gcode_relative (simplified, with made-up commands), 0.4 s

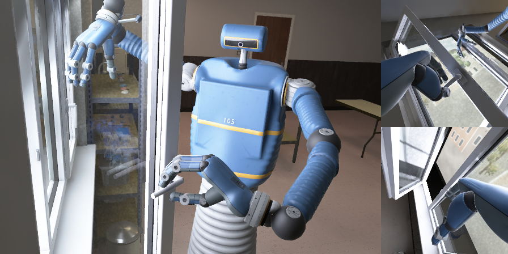R 591 -418 1633, 0 0 -100, 100 0 0, 154, tips 26 -17 196, 37 167 199, 7 168 200, -22 168 194. L 857 79 1429, 15 -89 -42, 10 44 -89, 28, tips 27 -48 198, 37 -102 199, 7 -101 199, -22 -100 194. Camera 1560 432 1881, -86 -39 -33, -43 90 7

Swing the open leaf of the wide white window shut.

T1 G91 G1 X-0.7 Y0.9 Z0.9
T2 G91 G1 X0.0 Y-5.5 Z-3.4 A0.0 B0.0 C0.0 S17.4
T2 M100 (thumb) 0.3 -3.2 0.0
T2 M100 (index) 0.0 5.1 0.1
T2 M100 (middle) 0.0 8.2 0.2
T2 M100 (ring) 0.0 7.0 0.1
